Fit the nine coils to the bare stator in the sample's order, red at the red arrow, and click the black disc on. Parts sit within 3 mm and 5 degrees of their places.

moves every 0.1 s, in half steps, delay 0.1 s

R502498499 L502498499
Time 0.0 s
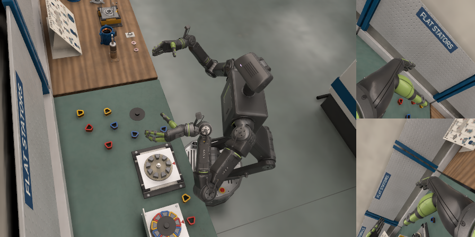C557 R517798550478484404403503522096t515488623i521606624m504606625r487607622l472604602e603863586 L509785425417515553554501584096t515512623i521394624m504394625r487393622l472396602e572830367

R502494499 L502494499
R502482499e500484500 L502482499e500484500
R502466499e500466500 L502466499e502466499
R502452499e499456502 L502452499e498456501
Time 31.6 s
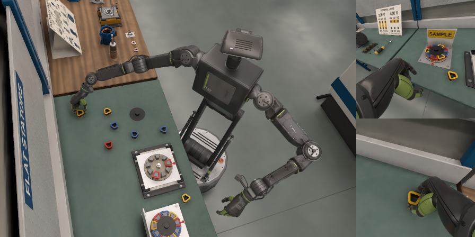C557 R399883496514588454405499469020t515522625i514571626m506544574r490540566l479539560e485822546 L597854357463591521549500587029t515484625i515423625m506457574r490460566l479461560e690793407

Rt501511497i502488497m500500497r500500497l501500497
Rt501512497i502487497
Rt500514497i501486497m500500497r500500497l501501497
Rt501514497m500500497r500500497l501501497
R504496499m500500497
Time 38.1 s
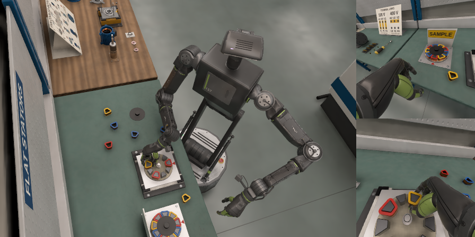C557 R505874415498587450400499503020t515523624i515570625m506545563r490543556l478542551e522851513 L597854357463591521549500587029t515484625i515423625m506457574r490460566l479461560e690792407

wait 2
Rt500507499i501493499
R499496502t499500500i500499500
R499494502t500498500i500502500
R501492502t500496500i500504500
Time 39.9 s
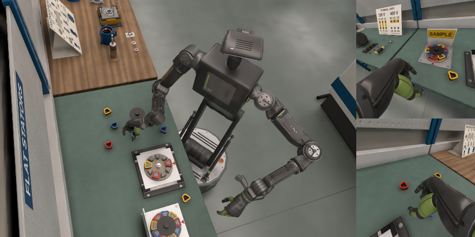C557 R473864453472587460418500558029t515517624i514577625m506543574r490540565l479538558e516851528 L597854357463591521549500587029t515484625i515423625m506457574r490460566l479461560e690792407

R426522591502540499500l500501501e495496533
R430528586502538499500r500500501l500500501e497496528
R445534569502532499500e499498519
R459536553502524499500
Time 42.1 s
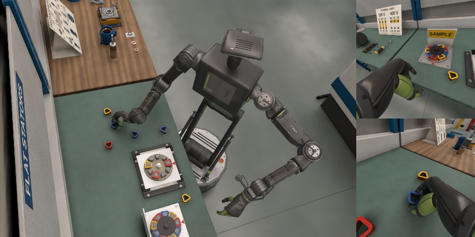C557 R452884478460588474447500585020t515522625i514571626m506543574r490540566l478539559e519851537 L597854357463591521549500587029t515484625i515423625m506457574r490460566l479461560e690792407

R499502502500500500500t501511497i502488497m500500497r500500497
Rt500512497i501488497l501501497
R501496502t500514497i501486497m500500497r500500497
R501486502m500500497r500500497l500500498
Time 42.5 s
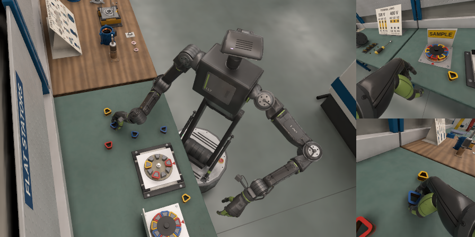C557 R452884478460588475447500585019t515523624i515570625m506543571r490540563l479540557e519851537 L597854357463591521549500587029t515484625i515423625m506457574r490460566l479461560e690792407

R502470499500498500500m500500497l500500498e488494501
R509446487500490500500m500500497r500500497l500500498e482492501
R520430474500480500500e483492499
R535428455500468500500t502514497m500500497r500501497l500501498e484492496
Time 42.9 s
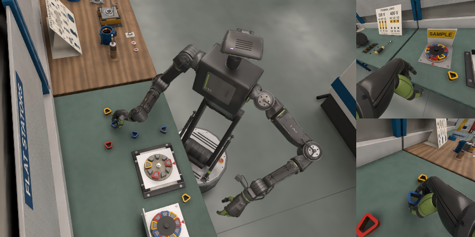C557 R454876476461588473442500582019t515523624i515570625m507543567r490540560l479540554e517850538 L597854357463591521549500587029t515484625i515423625m506457574r490460566l479461560e690792407

R549436437500456500500e483494492
R556452426499450498500e485494490
R556464426499448498500t501514497m500501498r500501498l500501498e487494489
R558472424499446498500e488494487
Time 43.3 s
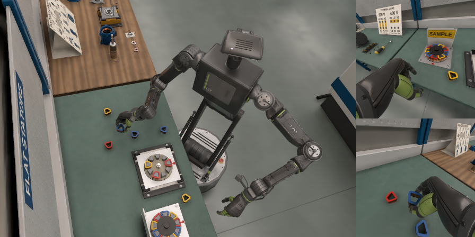C557 R465864461473588462419500558019t515523624i515570625m507543565r490541558l479541553e513849536 L597854357463591521549500587029t515484625i515423625m506457574r490460566l479461560e690792407

R558478424499446498500e487496483
R557482422498446499500m500501499r499501499e486496481
R559486421498444499500e486494479
R559490421499444498500e487492475
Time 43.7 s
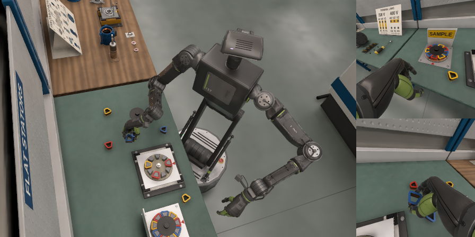C557 R479860443491588454402500520020t515523624i515570625m506545563r490542556l478542551e510848532 L597854357463591521549500587029t515484625i515423625m506457574r490460566l479461560e690792407

R559494421499444498500e488492470
R559498419498446499500e487492466
R557502420498446499500
R557506422499446498500
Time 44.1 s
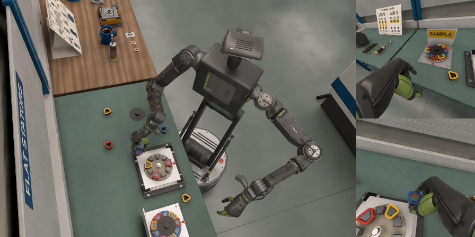C557 R493859425510589455402500479020t515523624i515570625m506545563r490542556l478542551e507846525 L597854357463591521549500587029t515484625i515423625m506457574r490460566l479461560e690792407

R556510424499448498500
R546514435497456497500
R536516451497466497500
R522516469498478499500
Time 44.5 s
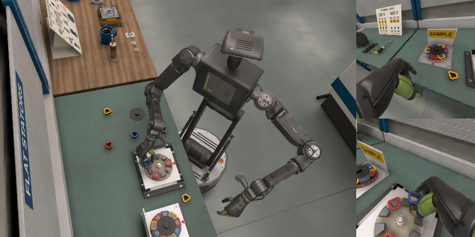C557 R505862409526589462416501445020t515523624i515570625m506545563r490542556l478542551e506844516 L597854357463591521549500587029t515484625i515423625m506457574r490460566l479461560e690792407

R511514487500488500500
R503506497
hold
hold
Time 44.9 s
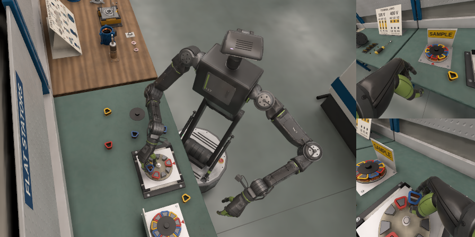C557 R508865406529589464421501438020t515523624i515570625m506545563r490542556l478542551e506843513 L597854357463591521549500587029t515484625i515423625m506457574r490460566l479461560e690792407

R499500502498500499500
R501504502496500499500
R501508502
R501508502496500501500
R501510502494500502500
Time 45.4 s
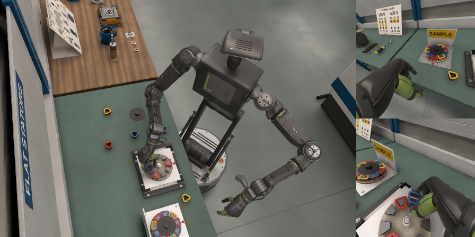C557 R508866406530588463421500438020t515523624i515570625m506545563r490542556l478542551e506844514 L597854357463591521549500587029t515484625i515423625m506457574r490460566l479461560e690792407

R499510502
R499508502
R499508504
R501510504e498498501
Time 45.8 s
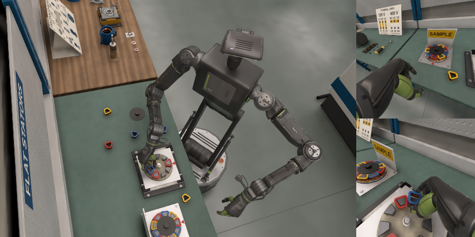C557 R508868406529587461421498438020t515523624i515570625m506545563r490542556l478542551e507845516 L597854357463591521549500587029t515484625i515423625m506457574r490460566l479461560e690792407

R501510502
R499508502
R499508502
R501508502
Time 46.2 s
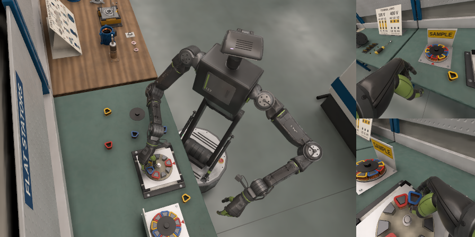C557 R508871406529587461421499438020t515523624i515570625m506545563r490542556l478542551e507845516 L597854357463591521549500587029t515484625i515423625m506457574r490460566l479461560e690792407

R501508502
R501508502
R499510502
R499510502
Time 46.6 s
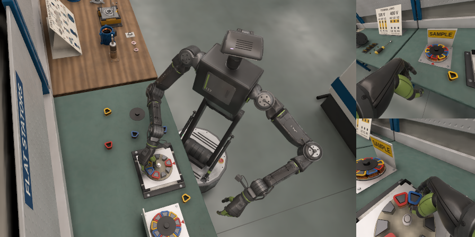C557 R508873406529587461421498438020t515523624i515570625m506545563r490542556l478542551e508845517 L597854357463591521549500587029t515484625i515423625m506457574r490460566l479461560e690792407

R501508502
hold
hold
Rt500510498i501490498
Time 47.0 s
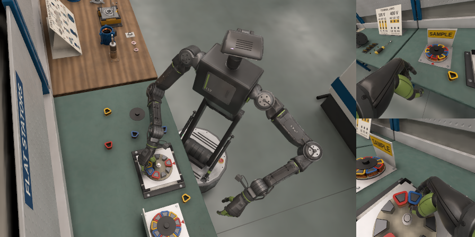C557 R508875406529587460421498438020t515522624i514570625m506545563r490542556l478542551e508845517 L597854357463591521549500587029t515484625i515423625m506457574r490460566l479461560e690792407

R501500502t500503500i500497500
R501498502t500499500i500501500
R501494502t500497500i500503500
R501482502t500495500i500506500m500500501
R498470507499502498500t500494500i500506500m500499505r500498503l500500503
R483460528500512500500t500497500m500498507r500498506l500499504
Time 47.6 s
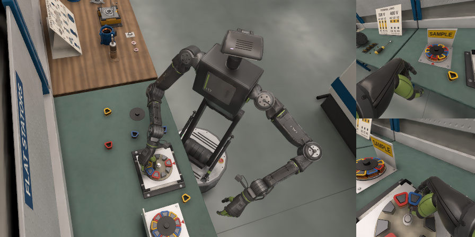C557 R508872406529587460421499439026t515519624i514575625m506545563r490542556l478542551e508845517 L597854357463591521549500587029t515484625i515423625m506457574r490460566l479461560e690792407

R466456551500524500500i501501500m500498508r500499505l501498506
R449466577500534500500m500500506r500500503l500499503e491502550
R438480592500542500500m500500504r500500502e495502564
R434488599500546500500r500500502l500500502
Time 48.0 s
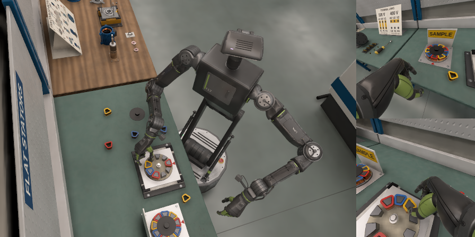C557 R499865418521587455410499456029t515516624i515577625m506543572r490540562l478540556e507845523 L597854357463591521549500587029t515484625i515423625m506457574r490460566l479461560e690792407

R434492599502546499500m500500502
R434496599502546499500r500500502
R434500599502546499500r500500502e508496560
R434502599500546500500r500500502l501500501e507492556
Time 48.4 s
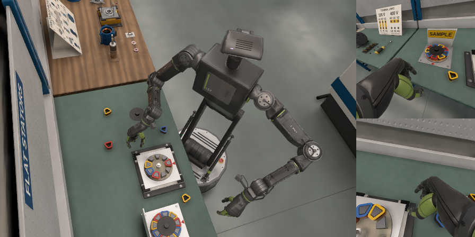C557 R484863439505587451401499489029t515516624i515577625m506543574r490540564l478540558e508846538 L597854357463591521549500587029t515484625i515423625m506457574r490460566l479461560e690792407

R432504598500546500500e508492552
R432506598502546499500l501499501e510494545
R434506599502548499500e513494540
R436508597502548499500e513494534
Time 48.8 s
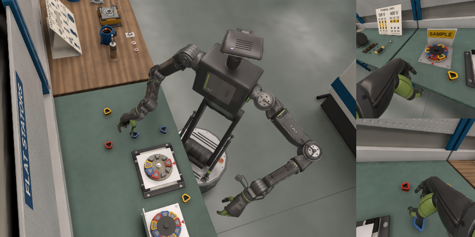C557 R469864460489587452403500524029t515516624i515577625m506543575r490540566l479539559e510844550 L597854357463591521549500587029t515484625i515423625m506457574r490460566l479461560e690792407

R434512597502546499500e512494530
R434514597502546499500e511496526
R436516597502546499500e510498520
R436520592502544499500e508500512
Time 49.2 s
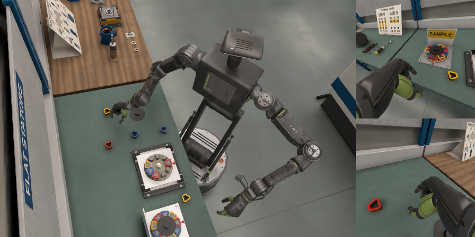C557 R454867481474587459417501556029t515516624i515577625m506543575r490540566l479539560e513843557 L597854357463591521549500587029t515484625i515423625m506457574r490460566l479461560e690792407

R439524587502542501500e506500507
R450528574502536501500e507502502
R464528556500528500500e506504498
R479526535500518500500
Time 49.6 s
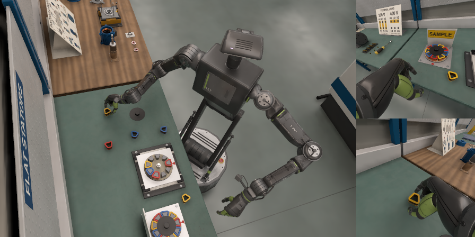C557 R441873499464588469436501577029t515517624i515577625m506543575r490540566l479539560e514843559 L597854357463591521549500587029t515484625i515423625m506457574r490460566l479461560e690792407

R490520517502508499500
R496510507
hold
hold
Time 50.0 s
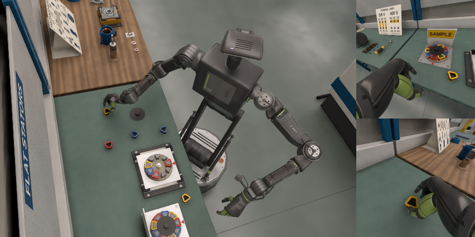C557 R438877503462588472441500581029t515517624i515577625m506543575r490540566l479539560e515843559 L597854357463591521549500587029t515484625i515423625m506457574r490460566l479461560e690792407

hold
hold
R502500499
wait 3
R500506500
R500514500
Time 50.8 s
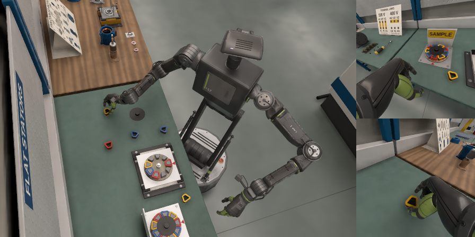C557 R439877502462588472441500581029t515517624i515577625m506543575r490540566l479539560e515843559 L597854357463591521549500587029t515484625i515423625m506457574r490460566l479461560e690792407

R501522502501498502500
R501524502
R501518502
R501510502t500506500i500494500
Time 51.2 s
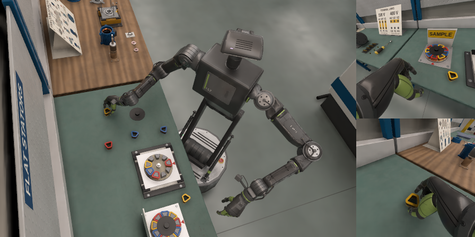C557 R438882502462588472440500580029t515517624i515577625m506543575r490540566l479539560e517844558 L597854357463591521549500587029t515484625i515423625m506457574r490460566l479461560e690792407

R501506502t500512500i500488500
R501504502i500488500
Rt500501500i500498499
Rt501505499i501494498m500500498r500500498l500500498
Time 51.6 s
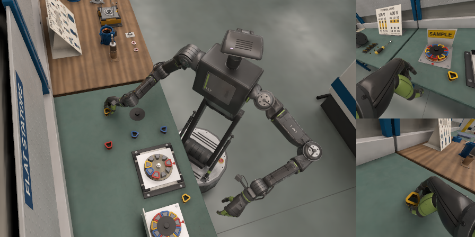C557 R438883502462588472440500580020t515522625i515571626m507543575r490540566l479539560e517845558 L597854357463591521549500587029t515484625i515423625m506457574r490460566l479461560e690792407

Rt501511497i502488496m500500497r500500497
Rt501513497i502487497l501500497
R501498502t501514497i502486497m500500497r500500497
R502486501m500500497r500500497l501501497
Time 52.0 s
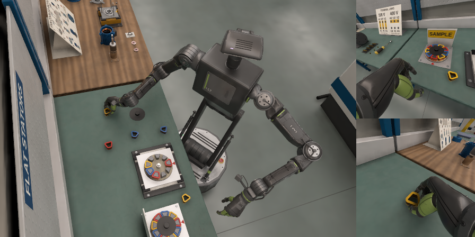C557 R438884502462588472440500580019t515523624i515570625m507544572r490540563l479539558e517845558 L597854357463591521549500587029t515484625i515423625m506457574r490460566l479461560e690792407

R504468499500498500500i501486497m500500497e490492507
R517446485500488500500m500500497r500500497l500500498e488486516
R535432469498476501500m500500497r500501497l500500498e489484522
R556432453498464501500e494484524
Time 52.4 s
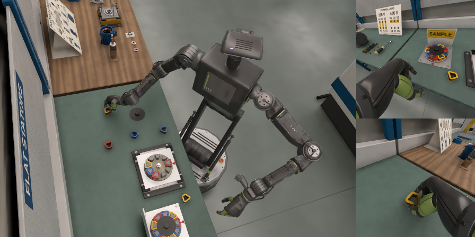C557 R440877500463588470437500578019t515523624i515570625m507544568r490540560l479540555e516843560 L597854357463591521549500587029t515484625i515423625m506457574r490460566l479461560e690792407

R571444441499452498500m500500497r500501498l500501498e494484524
R579458432499446498500e494484522
R580466430500444500500m500500497r500501498l500501498e490484517
R582474428500444500500e488486510
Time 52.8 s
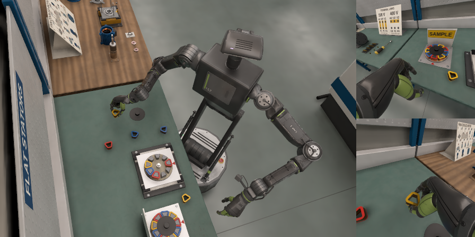C557 R455865488475588460415500553019t515523624i515570625m507544565r490541558l478540552e514840565 L597854357463591521549500587029t515484625i515423625m506457574r490460566l479461560e690792407

R582480428498444499500e484488502
R583484425498442499500m500501499r500501499l500501499e480492495
R583488425500442500500e478494487
R581490426500444500500e477496477
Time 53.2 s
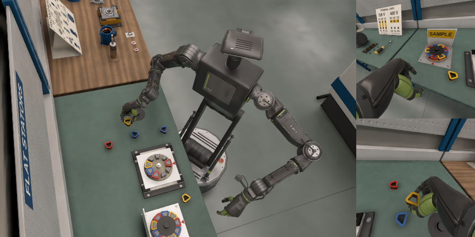C557 R474861471494588453401500512019t515523624i515570625m507544563r490542556l478541551e511837565 L597854357463591521549500587029t515484625i515423625m506457574r490460566l479461560e690792407

R581492426498444499500e475500470
R582496423498442499500e475504461
R582498423500442500500e476508453
R582500423500444500500e478508444
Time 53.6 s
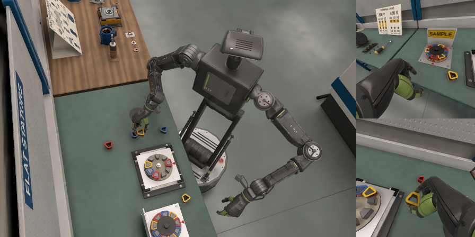C557 R494860454514588455405499470020t515523624i515570625m507545563r490542556l478542550e506838558 L597854357463591521549500587029t515484625i515423625m506457574r490460566l479461560e690792407

R584502423498444499500
R582506423498444499500
R578510429498446501500
R566512438498454501500
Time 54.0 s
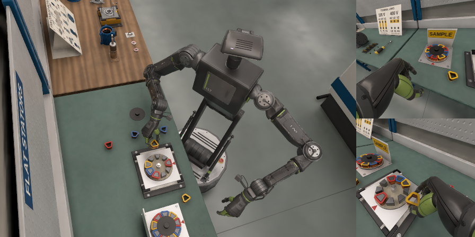C557 R513861438530588465426499433020t515523624i515570625m507545563r490542556l478542550e502840545 L597854357463591521549500587029t515484625i515423625m506457574r490460566l479461560e690792407

R553514450500464500500
R533514470499476498500
R517514485498488499500
R507508494
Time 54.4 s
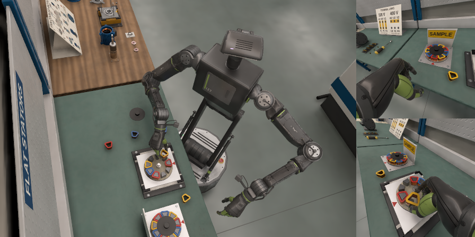C557 R525864427539589475447499415020t515523624i515570625m507545563r490542556l478542550e501841533 L597854357463591521549500587029t515484625i515423625m506457574r490460566l479461560e690792407

hold
R499498502500500500500
R499498502
hold
R499502502
